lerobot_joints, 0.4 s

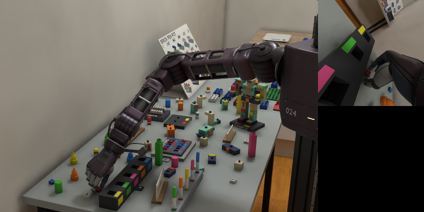R joints 56 73 -86 89 51 -26 14, 500 -409 793, 11 -27 -96, 93 36 0, 15, tips 12 20 104, 13 58 106, 5 37 63, -8 34 55, -18 33 50. Torso joints 650. Base. Camera 1162 683 1519, -59 -73 -35, -78 63 1
{"j1.pos": 56.1, "j2.pos": 72.7, "j3.pos": -85.9, "j4.pos": 88.7, "j5.pos": 50.9, "j6.pos": -25.5, "j7.pos": 13.7, "grip.pos": 19, "thumb_x.pos": 12.1, "thumb_y.pos": 20.0, "thumb_z.pos": 103.9, "index_x.pos": 12.7, "index_y.pos": 58.3, "index_z.pos": 105.6, "middle_x.pos": 5.2, "middle_y.pos": 37.0, "middle_z.pos": 62.9, "ring_x.pos": -8.4, "ring_y.pos": 33.8, "ring_z.pos": 55.4, "little_x.pos": -17.6, "little_y.pos": 32.6, "little_z.pos": 49.8, "t1.pos": 650.2, "forward.pos": 0.0, "left.pos": 0.0, "turn_left.pos": 0.0}

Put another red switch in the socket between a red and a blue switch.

{"j1.pos": 55.9, "j2.pos": 72.7, "j3.pos": -85.9, "j4.pos": 88.7, "j5.pos": 50.8, "j6.pos": -25.4, "j7.pos": 13.9, "grip.pos": 12, "thumb_x.pos": 12.1, "thumb_y.pos": 23.0, "thumb_z.pos": 104.9, "index_x.pos": 12.5, "index_y.pos": 52.7, "index_z.pos": 105.6, "middle_x.pos": 5.1, "middle_y.pos": 37.0, "middle_z.pos": 62.8, "ring_x.pos": -8.5, "ring_y.pos": 33.9, "ring_z.pos": 55.0, "little_x.pos": -17.2, "little_y.pos": 32.7, "little_z.pos": 49.8, "t1.pos": 650.2, "forward.pos": 0.0, "left.pos": 0.0, "turn_left.pos": 0.0}
